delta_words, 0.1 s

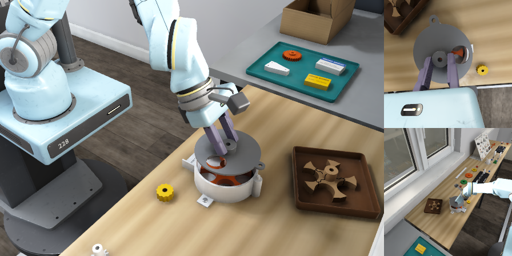R 51 423 462, 42 86 -29, -57 1 -82, 29. Camera 518, 0 64 77, 100 0 0

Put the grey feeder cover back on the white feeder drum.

R down 7 close 9
